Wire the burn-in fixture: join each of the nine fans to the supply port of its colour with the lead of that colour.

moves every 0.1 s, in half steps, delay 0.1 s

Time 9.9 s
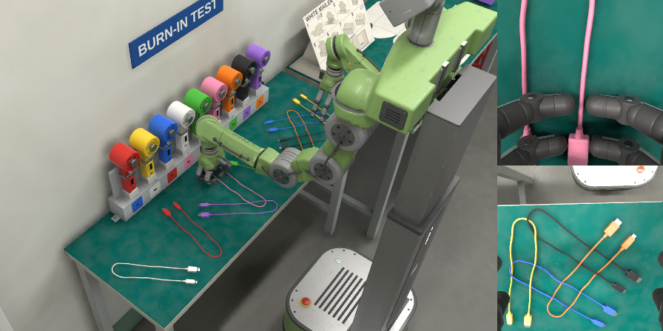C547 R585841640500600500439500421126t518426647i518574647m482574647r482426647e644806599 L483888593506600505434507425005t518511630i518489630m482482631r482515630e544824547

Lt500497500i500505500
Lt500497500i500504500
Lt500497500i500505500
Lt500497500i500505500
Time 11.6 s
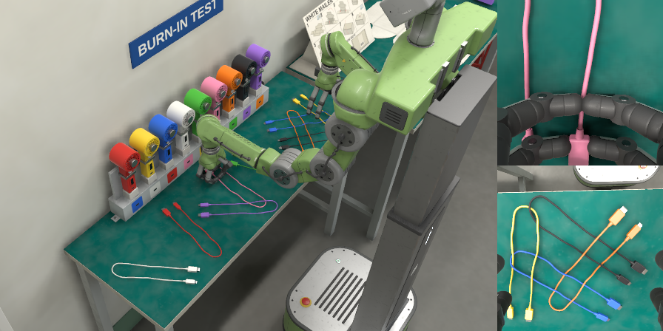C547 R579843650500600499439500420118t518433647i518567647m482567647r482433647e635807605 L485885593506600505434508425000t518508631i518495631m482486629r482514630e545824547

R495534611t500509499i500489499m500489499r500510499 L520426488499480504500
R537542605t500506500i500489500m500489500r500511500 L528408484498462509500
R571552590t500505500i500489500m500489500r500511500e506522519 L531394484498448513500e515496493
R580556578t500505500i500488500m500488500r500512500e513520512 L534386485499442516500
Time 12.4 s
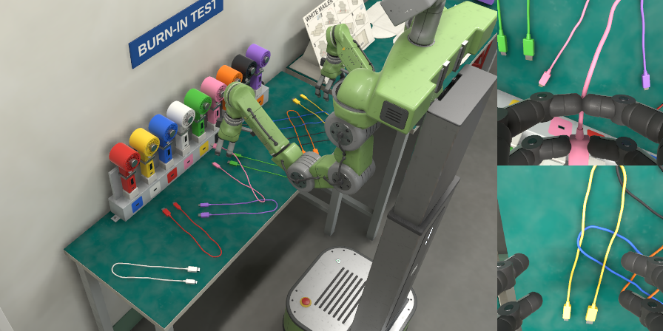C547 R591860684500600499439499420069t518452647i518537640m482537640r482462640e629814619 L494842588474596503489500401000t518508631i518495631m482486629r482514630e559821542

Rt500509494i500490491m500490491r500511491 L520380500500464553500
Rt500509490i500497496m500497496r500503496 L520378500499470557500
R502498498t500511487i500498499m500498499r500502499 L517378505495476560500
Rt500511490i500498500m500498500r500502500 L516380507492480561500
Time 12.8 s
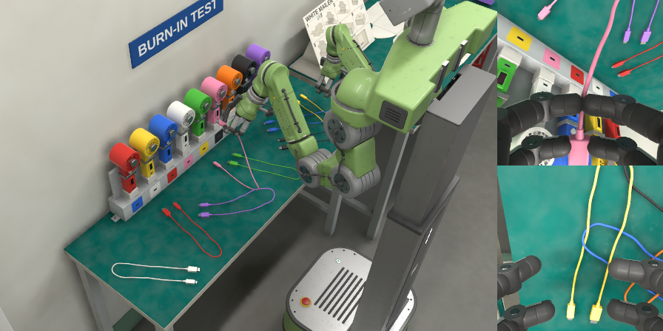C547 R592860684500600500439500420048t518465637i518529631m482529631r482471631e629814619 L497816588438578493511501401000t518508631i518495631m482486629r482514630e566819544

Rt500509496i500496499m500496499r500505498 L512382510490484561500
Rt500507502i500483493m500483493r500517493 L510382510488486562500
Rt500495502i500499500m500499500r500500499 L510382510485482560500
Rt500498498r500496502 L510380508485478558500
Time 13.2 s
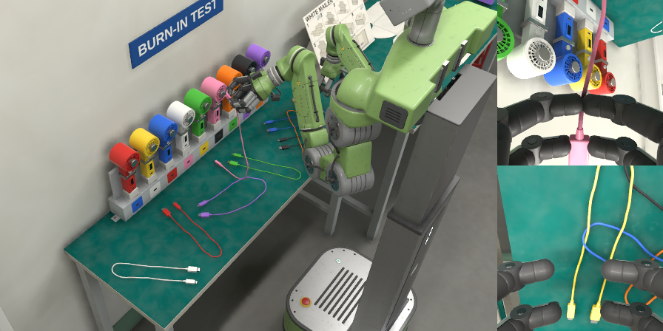C547 R591860685500600500439500421029t518473634i518519627m482519627r482481627e629814619 L498790590413544479523500403000t518508631i518495631m482486629r482514630e570817551

Rt500502496i500506503m500506503r500494503 L510380508482474554500
Rt500503497i500504501m500504501r500496501 L508380509482470552500
L515376513481468547500
L526376517481468538500
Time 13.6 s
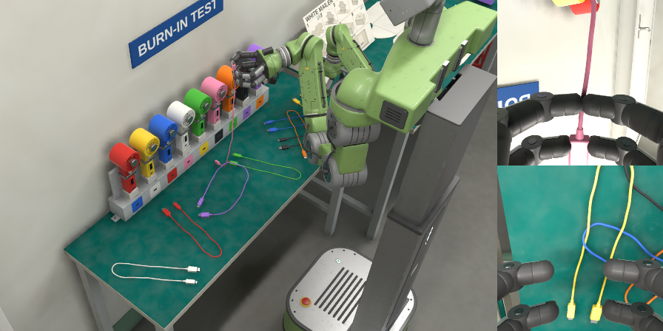C547 R592860684500600500439500421036t518473630i518525630m482525630r482474630e629814619 L500768592409511460540500408000t518508631i518495631m482486629r482514630e570814560

L541392523483474530500
L554418526488482521500
L560454527492490514500
L560484525494496509500
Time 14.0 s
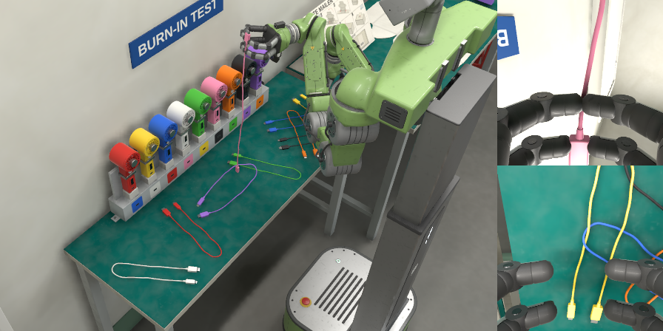C547 R591860685500600500439500421037t518473630i518526630m482526630r482473630e629815619 L509747597417490445555500417000t518508631i518495631m482486629r482514630e570805573

L558498525495498507500
L556500526497498507500
L556500526495498507500
L556500528495500507500
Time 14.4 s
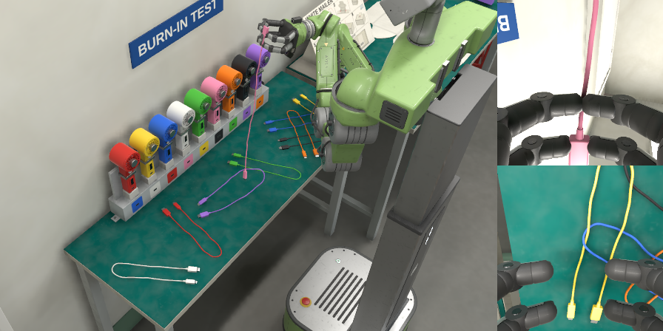C547 R592860685500600500439500421037t518473630i518526630m482526630r482473630e629814619 L523746604419483444556500417000t518508631i518495631m482486629r482514630e577804578

L558500525495500507500
L556500524495500507500
L547500519
L533500512497500505500
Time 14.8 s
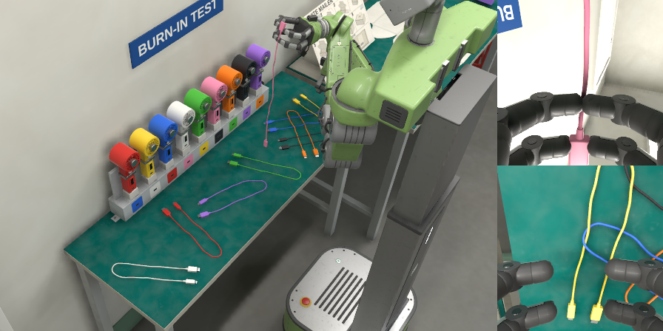C547 R592860685500600500439500421037t518473630i518526630m482526630r482473630e629814619 L535746610419478445556500417000t518508631i518495631m482486629r482514630e582804580

L517500505
Le501480494
L499498496
Le497482494
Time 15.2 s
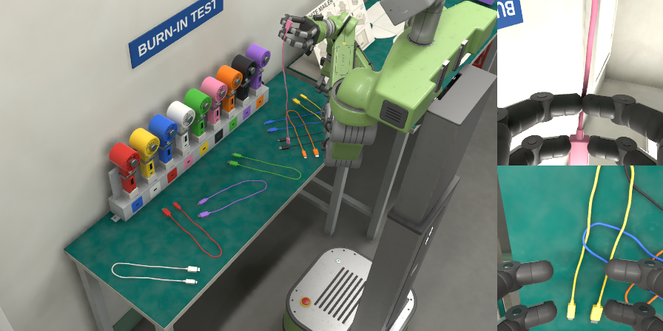C547 R591860685500600500439500421037t518473630i518526630m482526630r482473630e629814619 L537746611420476446556500417000t518508631i518495631m482486629r482514630e583803580

hold
Le500488498
hold
hold
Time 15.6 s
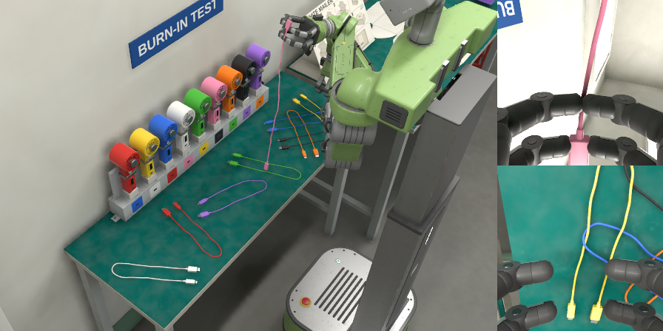C547 R592860685500600500439500421037t518473630i518526630m482526630r482473630e629814619 L537746611420476446556500417000t518508631i518495631m482486629r482514630e583802579

hold
hold
R501498496 L501498494
R501496494 L500498492
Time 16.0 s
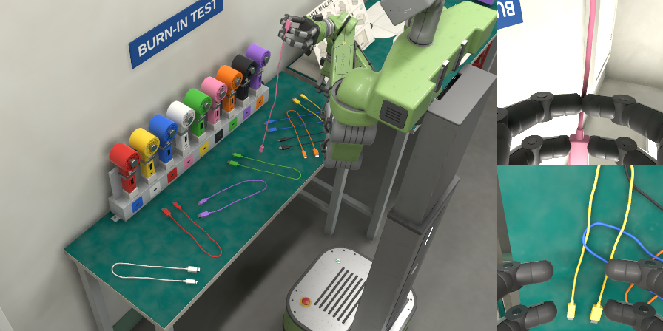C547 R591860685500600500439500421037t518473630i518526630m482526630r482473630e629814619 L537746611420476446556500417000t518508631i518495631m482486629r482514630e583802579

L500498492
R499498496
hold
hold
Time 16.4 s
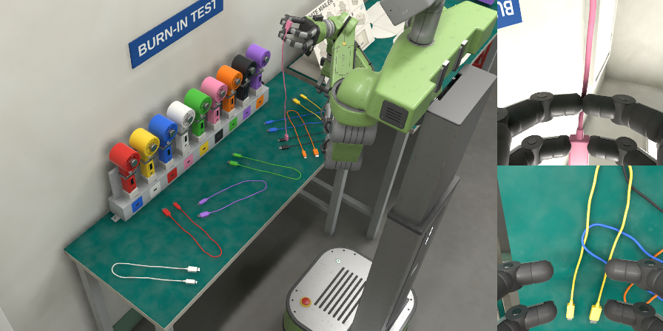C547 R591860684500600500439500421037t518473630i518526630m482526630r482473630e629814619 L537746610420476446556500417000t518508631i518495631m482486629r482514630e583802579

R500498500500502500500 L497532496498500502500
R500500502 L495568493497500505500
R500500500 L486600480497500505500
R500498498 L477620468498504502500
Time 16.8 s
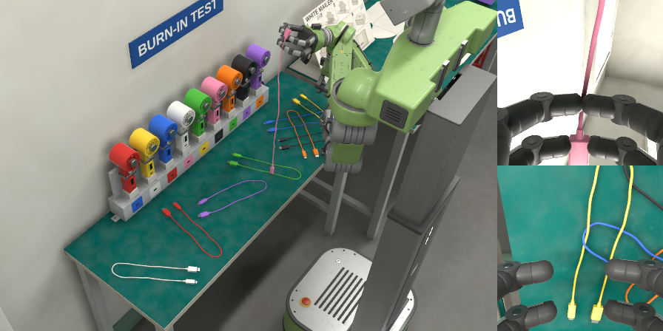C547 R591860685500600500439500421037t518473630i518526630m482526630r482473630e629814619 L536755610420473446556500417000t518508631i518495631m482486629r482514630e582806576

L468624453503510495500
L465620444508514488500
L461614438514516479500
L459614439517518472500
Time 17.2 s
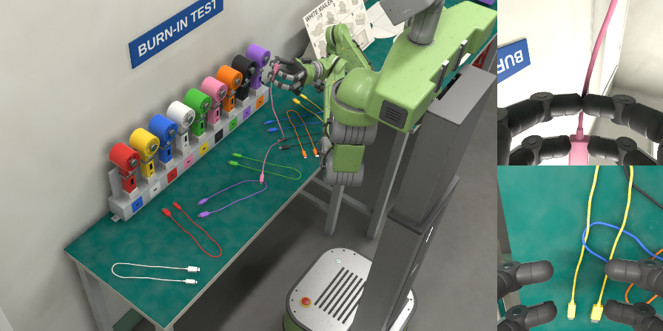C547 R591860685500600500439500421037t518473630i518526630m482526630r482473630e629814619 L527785599414481454547500412000t518508631i518495631m482486629r482514630e580822555

L457610439519516464500
L458608441520512457500
L458604443523506449500
L459600445525504442500
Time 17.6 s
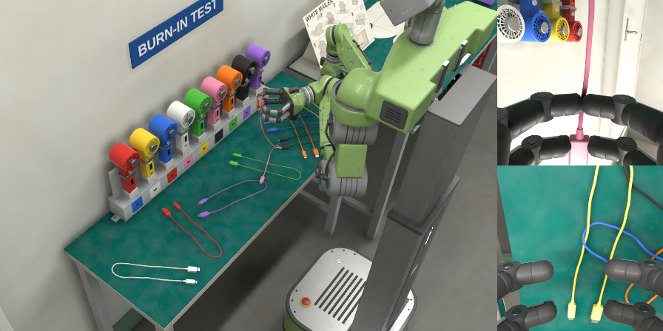C547 R591860685500600500439500421037t518473630i518526630m482526630r482473630e629814620 L519806588408508461539500408000t518508631i518495631m482486629r482514630e578826541

L459596447528502435500
L458592451528500433500
L453590460527502431500e492502479
L447592470527506431500e487504488
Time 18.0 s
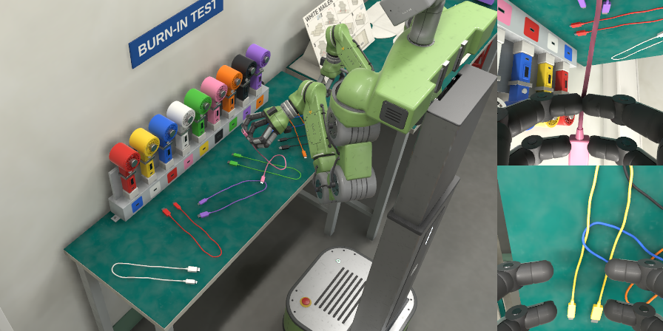C547 R591860685500600500439500421037t518473630i518526630m482526630r482473630e629814620 L509831577427561470538499407000t518508631i518495631m482486629r482514630e576828531

L441594481526514434500
L438596494523522439500
L436596508516536446500
L441598520512550455500
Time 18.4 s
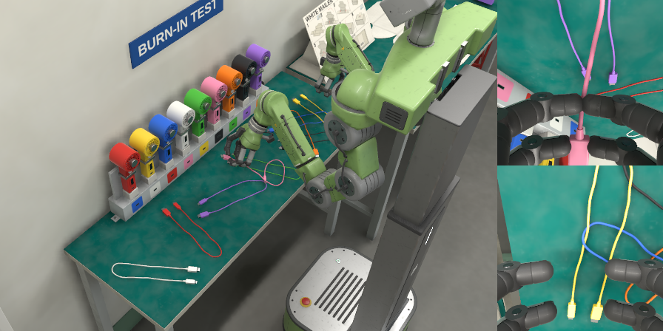C547 R591860685500600500439500421037t518473630i518526630m482526630r482473630e629815620 L498850576455589487527499404000t518508631i518495631m482486629r482514630e572829532

L448594526506564466500
L454588527501574475500
L460582526499580484500
L463578528500578490500
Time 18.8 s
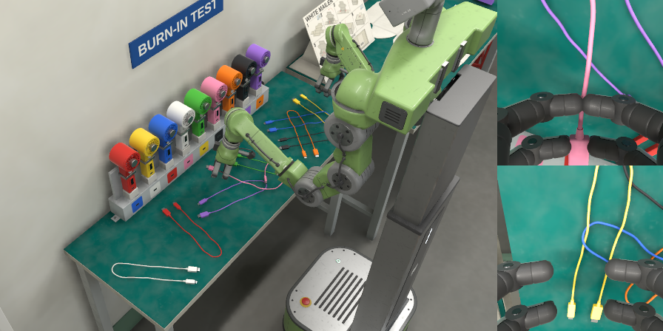C547 R591860685500600500439500421037t518473630i518526630m482526630r482473630e629815620 L488870582477597504480500402000t518508631i518495631m482486629r482514630e563832535

L463566530499566494500
L463548530500548498500
L468526525500528500500
L475510519
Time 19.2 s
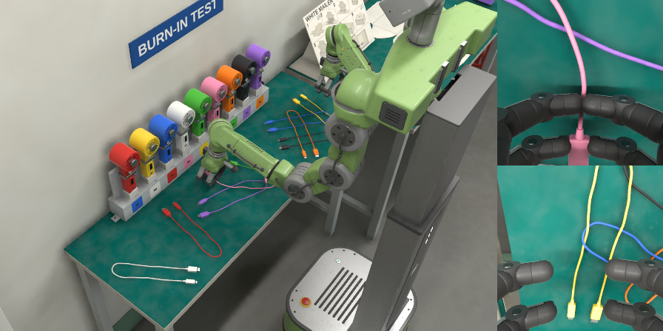C547 R591860685500600500439500421037t518473630i518526630m482526630r482473630e629815619 L480882588486598512441501419000t518508631i518495631m482486629r482514630e554831540

L488502511
hold
hold
hold
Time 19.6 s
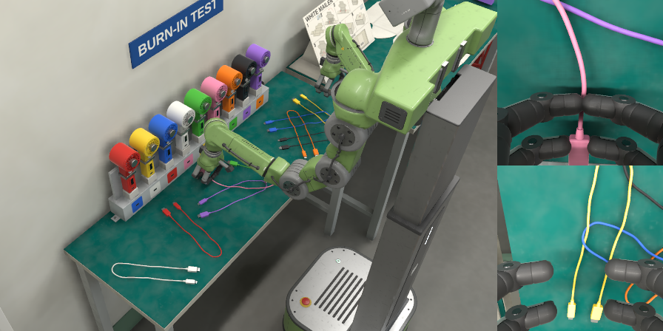C547 R591860685500600500439500421037t518473630i518526630m482526630r482473630e629815619 L478883590485598512440501420000t518508631i518495631m482486629r482514630e552830541

hold
hold
L500500500
R502500500 L500500502
hold
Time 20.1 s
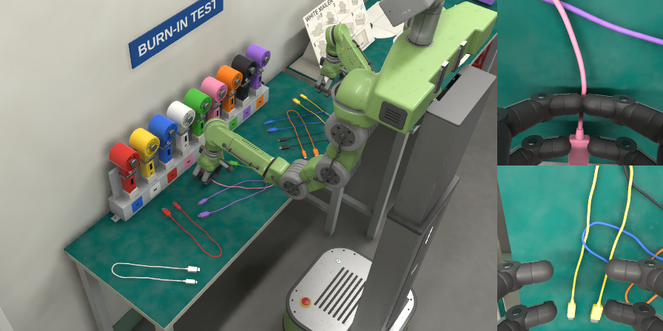C547 R591860685500600500439500421037t518473630i518526630m482526630r482473630e629815619 L478883590485598512440501420000t518508631i518495631m482486629r482514630e552830541

hold
hold
L487500509t500487491i500521485m500518490r500482489
L475500519t500480484i500529473m500528480r500472479
L468500523t500478481i500532469m500531476r500469475
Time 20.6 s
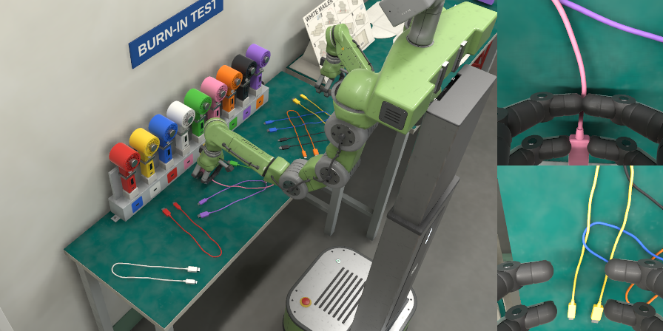C547 R591860685500600500439500421037t518473630i518526630m482526630r482473630e629815620 L477883591485598512440501420000t518508631i518495631m482486629r482514630e551830542

L472498522t500477480i500532468m500531475
L479498516r500468474
L486496511
L491498506
